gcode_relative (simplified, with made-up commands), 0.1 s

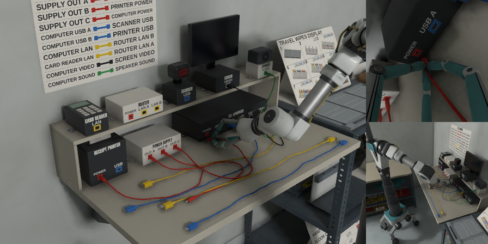R 547 -524 874, 79 -31 -52, -49 18 -85, 3, tips 0 -10 200, 6 2 200, -6 2 200. Base. Camera 107 860 1621, 35 -84 -42, -93 -38 -1

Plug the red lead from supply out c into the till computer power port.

G91 G1 X-1.0 Y0.6 Z0.5 A-0.4 B-0.9 C-0.3 S0.4
